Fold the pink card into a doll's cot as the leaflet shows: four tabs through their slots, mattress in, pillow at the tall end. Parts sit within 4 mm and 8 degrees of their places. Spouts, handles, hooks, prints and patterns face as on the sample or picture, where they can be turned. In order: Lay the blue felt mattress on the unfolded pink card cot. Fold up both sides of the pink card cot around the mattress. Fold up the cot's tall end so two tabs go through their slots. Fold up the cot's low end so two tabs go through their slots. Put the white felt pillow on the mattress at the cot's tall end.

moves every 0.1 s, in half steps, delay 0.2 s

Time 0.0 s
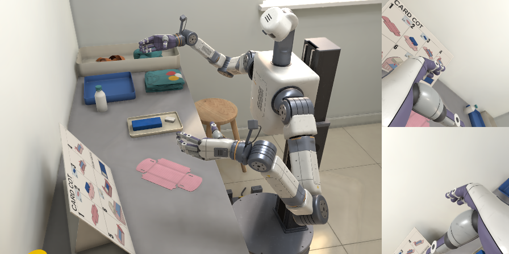C533 R453645641469499405405498531096t515488623i521606624m504606625r487607622l472604602e546702708 L501655483452500588588497548096t515512623i521394624m504394625r487393622l472396602e594722462

hold
R500496500 L500496500
R500488500e500488500 L500488500e500488500
R500476500e500474500 L500476500e500474502
R500462500e500462500 L500462500e500462502
R502452500e498454500 L500452500e498454498
R500444500e496446504 L500444500e496446492
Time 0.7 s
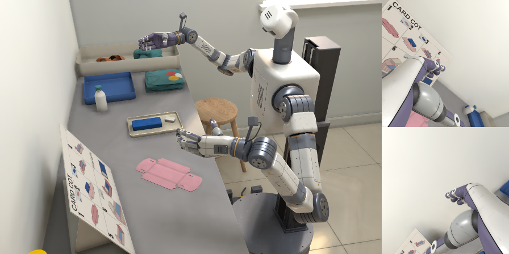C533 R453641641469499405405498531096t515488623i521606624m504606625r487607622l472604602e546700708 L501651483452500588588497548096t515512623i521394624m504394625r487393622l472396602e594720461

R500448500e498450502 L500448500e498450494
R500454500e500454500 L500454500e500454498
R500458500e500458500 L500460500e502458502
R500458500e500458500 L500458500e500458500
R500460500e500460500 L500460500e500460502
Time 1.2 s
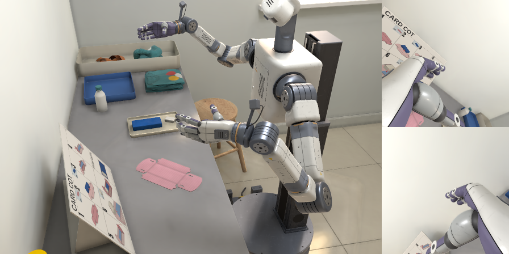C533 R453628641469499405405498531096t515488623i521606624m504606625r487607622l472604602e545687708 L501638483452500588588497548096t515512623i521394624m504394625r487393622l472396602e593707460

R500460500e500460500 L500458500e500458500
R500458500e500458500 L500458500e500458500
R500458500e500458500 L500458500e500458500
R500458500e500458500 L500460500e500460502
R500460500e500460500 L500460500e500460502
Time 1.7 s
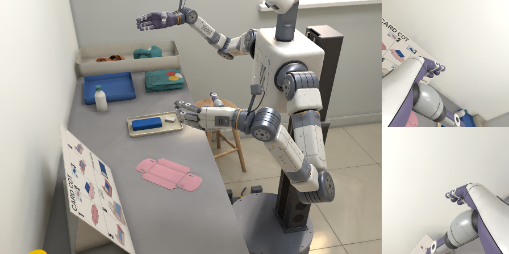C533 R453617641469499405405498531096t515488623i521606624m504606625r487607622l472604602e545676708 L501627483452500588588497548096t515512623i521394624m504394625r487393622l472396602e593696460

R500458500e500458500 L500458500e500458500
R500460500e500460500 L500458500e500458500
R500462500e502460498 L500462500e502460502
R500470500e504468496 L500470500e504466508
R500480500e504478496 L500480500e504476508
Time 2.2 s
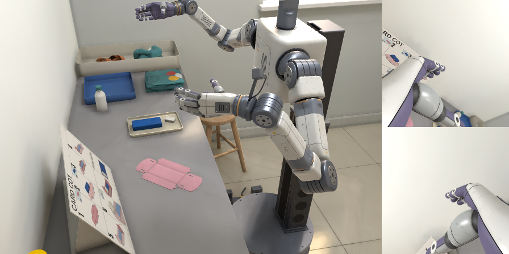C533 R453606641469499405405498531096t515488623i521606624m504606625r487607622l472604602e545665708 L501617483452500588588497548096t515512623i521394624m504394625r487393622l472396602e593685460

R500492500
hold
hold
hold
hold
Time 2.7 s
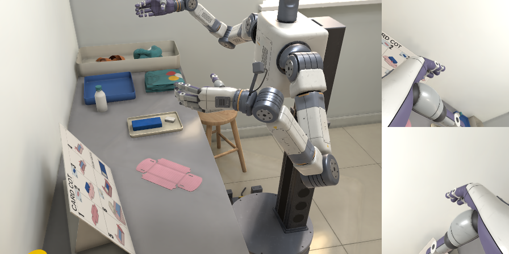C533 R453603641469499405405498531096t515488623i521606624m504606625r487607622l472604602e546661708 L501613483452500588588497548096t515512623i521394624m504394625r487393622l472396602e594680462

hold
B500504500
B500514500
B500526499
B500538499
B500548499
B500556499
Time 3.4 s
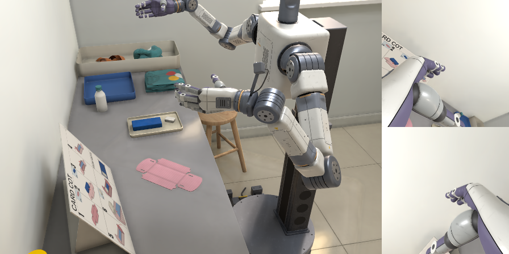C533 R454603637469498405405499531096t515488623i521606624m504606625r487607622l472604602e547661702 L501613479452501588588497548096t515512623i521394624m504394625r487393622l472396602e595680456

B500562498
B500564498
B499564498
B499561499
B500557499
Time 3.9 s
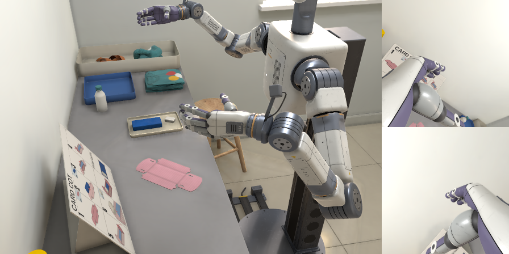C533 R459603610468499405405498532096t515488623i521606624m504606625r487607622l472604602e553661672 L505613451452500588588497548096t515512623i521394624m504394625r487393622l472396602e599680426

B500551499
B500542499
B499530499
B499518499
hold
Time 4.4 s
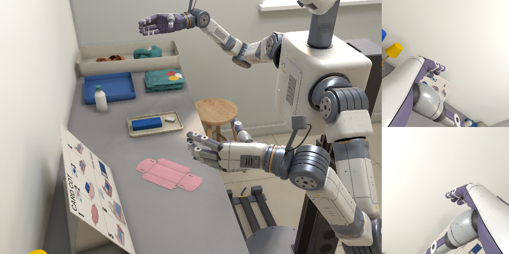C533 R465603577468499405405498532096t515488623i521606624m504606625r487607622l472604602e559661643 L511614418453500588588497547096t515512623i521394624m504394625r487393622l472396602e604680397

hold
hold
hold
hold
hold
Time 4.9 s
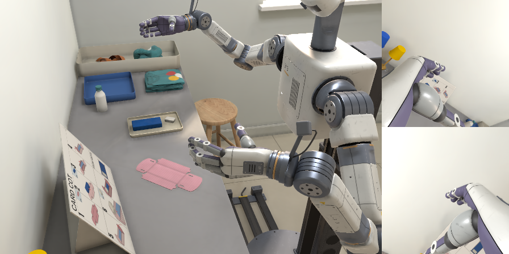C533 R466603574467499405405499533096t515488623i521606624m504606625r487607622l472604602e560661639 L511613415453501588588497547096t515512623i521394624m504394625r487393622l472396602e604680392

hold
hold
hold
hold
hold
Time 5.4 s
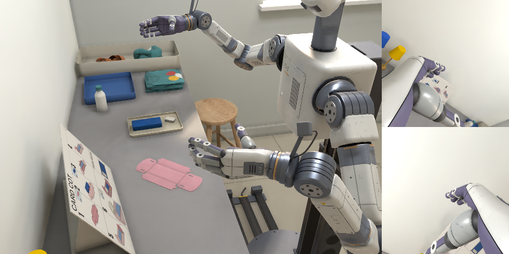C533 R466603573467499405405498533096t515488623i521606624m504606625r487607622l472604602e560661639 L511613415453500588588497547096t515512623i521394624m504394625r487393622l472396602e605680392

Rm500498500
Ri498500500m500481499r500489501l500498501
Ri496500500m500456485r500458494l502476507
Ri495500500m502446462r502437467l506446496
Rm502461457r503451448l507440468
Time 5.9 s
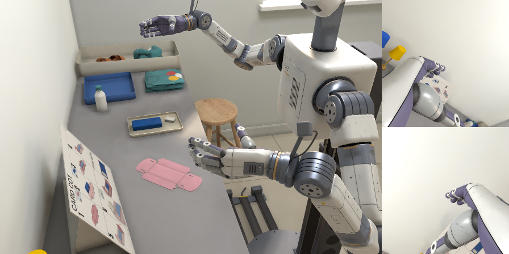C533 R466603573467499405405498533096t515488623i521606624m504604625r487606622l472604602e560661639 L511613414453500588588497547096t515512623i521394624m504394625r487393622l472396602e605680392

Ri498500500m502484470r502479458l505463455
Rl501490466
Rm500499494
Rt500501500i500499500m500500496r500501495l500501494
R500508494502500500500t500512501i500489501
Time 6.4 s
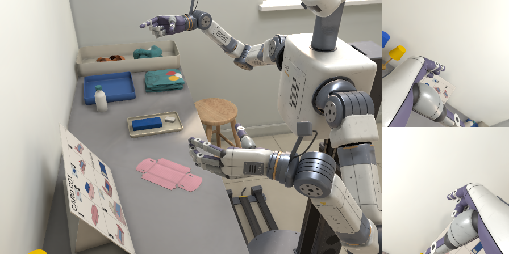C533 R466603573467499405405498533071t515488623i516605624m506544579r490539572l479537569e560661639 L511613414453500588588497547096t515512623i521394624m504394625r487393622l472396602e605680392

R498520486504502498500t500515501i500487501l501501498
R496542472508502496500t500507502i500493502m500500499
R496566458514504492500t500519501i500481501m500500497r500500498l500501498
R496586444518504490500t500507500i500492500m500500499r500500499l500500499
R494592440520506490500t501519499i501482499m500500498r500500498l500500498
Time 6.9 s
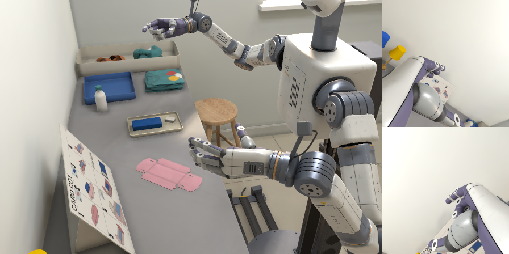C533 R466607571467502406406499533053t515500625i515594626m506544574r490540566l479539560e560661639 L511613415453500588588497547096t515512623i521394624m504394625r487393622l472396602e605680392

R494594438520506490500t500494499i500507499m500500502r500500501l500500501
R494594438520506490500
R492594438520504490500
R492594438522504490500
R494594438522506490500
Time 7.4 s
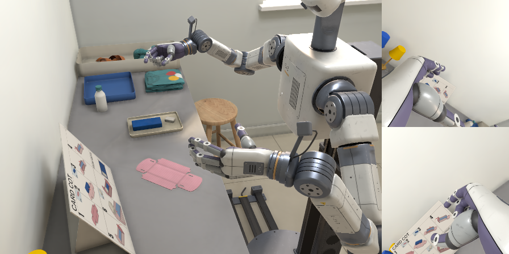C533 R464631555463521409407501538041t515509625i515585626m506544574r490540566l478539559e558667634 L511613415453500588588497547096t515512623i521394624m504394625r487393622l472396602e605680392

R494594438520506490500
R494594438520506490500
R494592438520506490500
R494590440520504490500
R492588442518504492500e486536444
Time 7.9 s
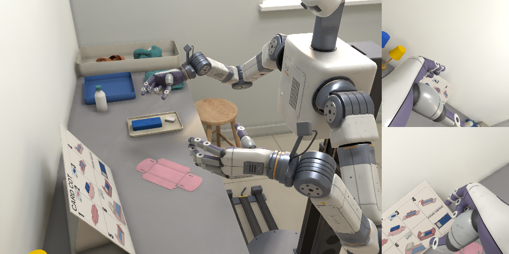C533 R462657540462540417409502542047t515504625i515589625m506544575r490540566l478539559e552680622 L511613415453500588588497547096t515512623i521394624m504394625r487393622l472396602e605680392

R492588442518504492500e488534444
R494586442518506492500e488534440
R494582444518506492500
R494580446516504492500
R494578448516504492500
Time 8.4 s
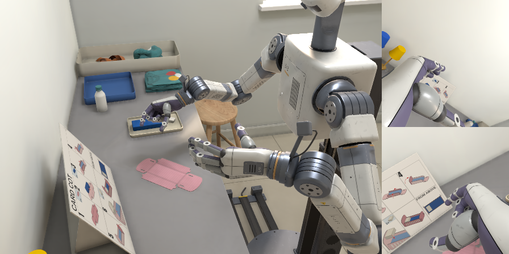C533 R460681525462556426411502546047t515504625i515589625m506544575r490540566l478539559e549690607 L511613415453500588588497547096t515512623i521394624m504394625r487393622l472396602e605680392

R496576450514504492500
R496574452514504494500e494516450
R496572454512504494500
R494566456510502496500
R494566456508502496500
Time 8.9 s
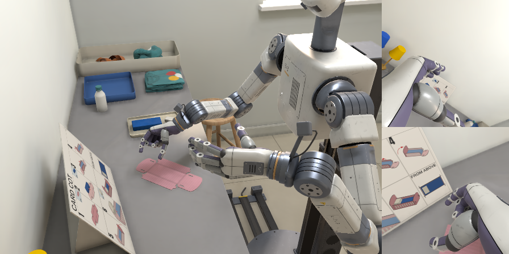C533 R459701511464568436413501550047t515504625i515589625m506544575r490540566l478539559e547696592 L511613415453500588588497547096t515512623i521394624m504394625r487393622l472396602e604680392

R496556464
R498542472502502498500
R498526484502500498500
hold
hold
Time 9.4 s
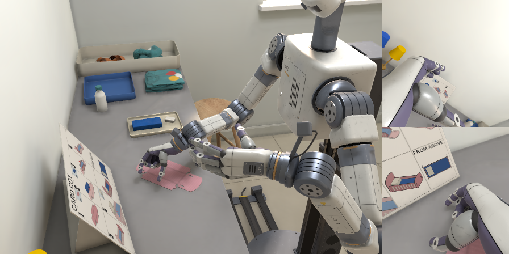C533 R457717502465573441414501551047t515504625i515589625m506544575r490540566l478539559e548699581 L511613414453500588588497547096t515512623i521394624m504394625r487393622l472396602e604680392

hold
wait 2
R500504500
R500508500
R500512500
R500512500
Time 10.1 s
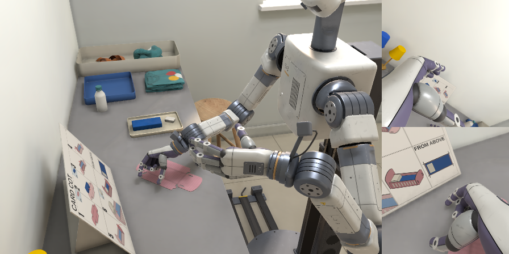C533 R457718501466573441414501551047t515504625i515589625m506544575r490540566l478539559e547699580 L511613414453500588588497547096t515512623i521394624m504394625r487393622l472396602e605680392

R500512500e500498502
R500512500e500498502
R500512500e500500502
R500512500
R500512500
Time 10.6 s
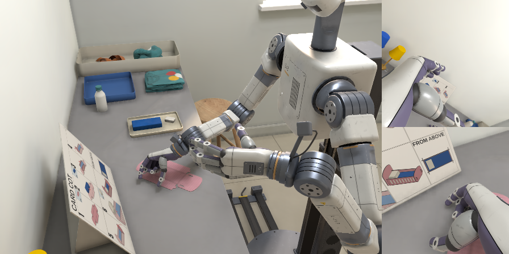C533 R457721501466573441414501551047t515504625i515589625m506544575r490540566l478539559e548699580 L511613415453500588588497547096t515512623i521394624m504394625r487393622l472396602e605680392

R500512500
R500512500
R500512500
R500512500
R500510500
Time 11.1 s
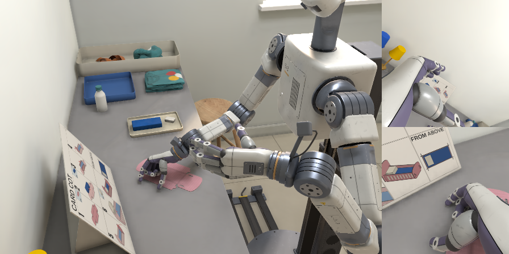C533 R457725501466573441414501551047t515504625i515589625m506544575r490540566l478539559e549700580 L511613415453500588588497547096t515512623i521394624m504394625r487393622l472396602e605680392

R500510500
R500500500i499501500
hold
hold
hold
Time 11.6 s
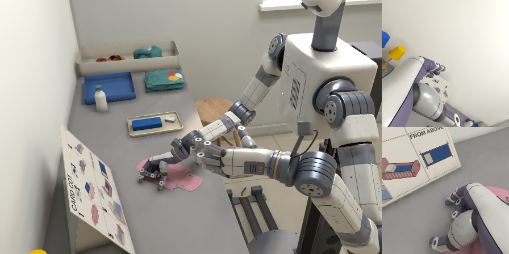C533 R457726501466573441414501551047t516504625i515589625m506544575r490540566l478539559e549700580 L512613415453500588588497547096t515512623i521394624m504394625r487393622l472396602e605680392

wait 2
R500500502500502500500
R506502506500504500500
R512502512500508500500
R524502524500514500500
R534502536500518500500
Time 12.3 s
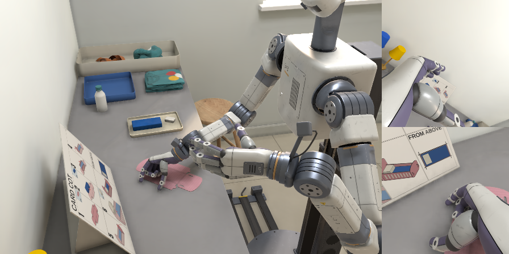C533 R458726501464573442415501553047t516504625i515590625m506544575r490540566l478539559e550700580 L511613414453500588588497547096t515512623i521394624m504394625r487393622l472396602e605680392

R542502544500522500500
R544502550500526500500t499500500
R546502552500528500500
R546502550500528498500
R546502550500528498500i499499500
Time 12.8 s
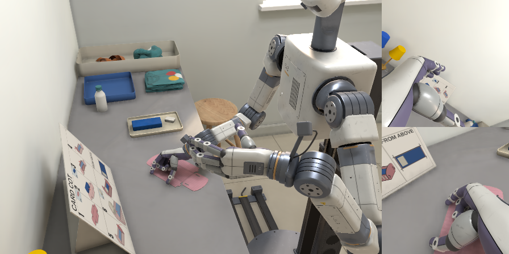C533 R467726512454573449426500567047t516504625i515590625m506544575r490540566l478539559e561704581 L511613415453500588588497547096t515512623i521394624m504394625r487393622l472396602e605680392

R544504550500528500500
R544504550500528500500
R546504550500528500500
R546502550500528498500
R546502550500528498500
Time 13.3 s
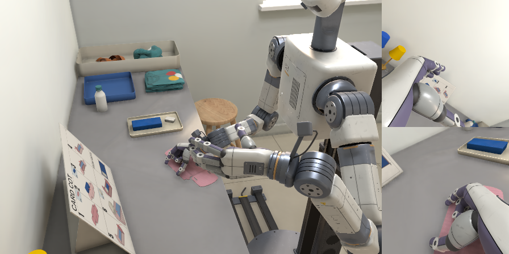C533 R478726525443573462445501583047t515504625i515589625m506544575r490540566l478539559e574706582 L512613414453500588588497547096t515512623i521394624m504394625r487393622l472396602e605680392

R542504546500526500500
R538504540500522500500
R528502530500516498500i500501500
R516502520500512498500
R506502510i499501500
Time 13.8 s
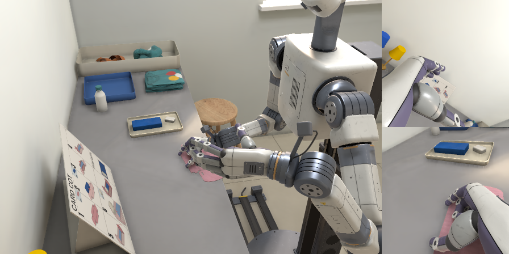C533 R489726537436573475464501593047t515504625i515589625m506544575r490540566l478539559e587706582 L512613414453500588588497547096t515512623i521394624m504394625r487393622l472396602e605680392

R502502504
hold
Ri499500500
Rt500505500i500495500m500500499r500500499l501500499
R500502502t500509500i500491500m500500497r500500497l501500497
R502502504
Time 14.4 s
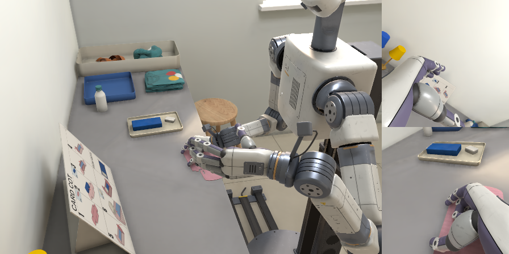C533 R491726539435573477468501595047t515504625i515589626m506544574r490540566l478539559e589706582 L511613414453500588588497547096t515512623i521394624m504394625r487393622l472396602e605680392

R502502506500498500500t500501500i500499500m500500497r500500497l501500497
R504502508t499494500i499506500m500500497r500500497l500501498
Rm500500498r500501499l500501500
R500502504m500500501r500500501l500500502
Rm500500502r500500503
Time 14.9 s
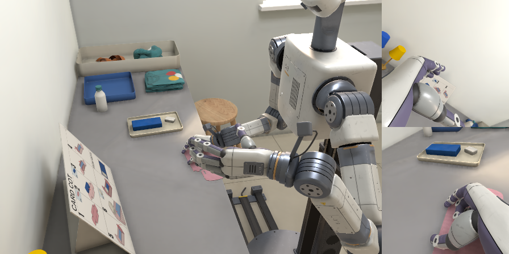C533 R491726541436573477467500594041t516508625i515585626m506544570r490540561l479540555e590706584 L511613414453500588588497547096t515512623i521394624m504394625r487393622l472396602e605680392

Rm500500503l500499502
hold
R500498500r500500501
R500488500t500499500i500502500l500500501
R498472500t500497500i500504500m500500501r500500501
R492446506500500498500t500496500i500504500r500500501l500500501
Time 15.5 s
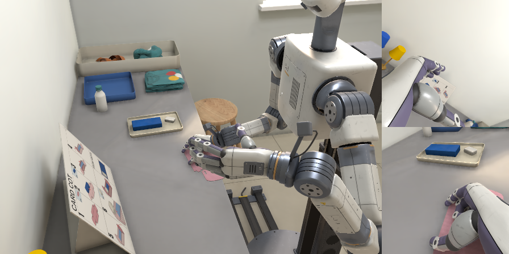C533 R491726541436573477467500594045t515505625i515588626m506544573r490540564l478539558e590706584 L511613414453500588588497547096t515512623i521394624m504394625r487393622l472396602e605680392

R486426518m500500501r500500501e470502498
R472426542502502494500e458500508
R458436564502504492500e448496516
R448456580504504490500e448492524
R443474588504504490500e448490532
